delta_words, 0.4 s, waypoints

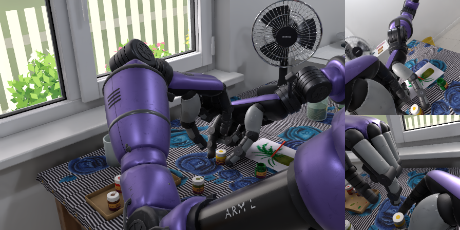R 116 584 1024, -51 69 -51, -70 1 71, 22, tips 26 47 217, 27 116 220, 11 76 130, -17 70 116, -37 68 104. L 88 503 1002, 21 97 13, -81 24 -54, 32, tips 27 -42 217, 27 -122 219, 11 -76 130, -18 -71 115, -37 -69 104. Camera 610, -2 40 92, 100 5 0

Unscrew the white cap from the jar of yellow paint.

R right 0 close 9t500506500i501491500m500500501r500500500l500500499 L near 1 open 1t500500500i500500500m500500500r500500500l500500500
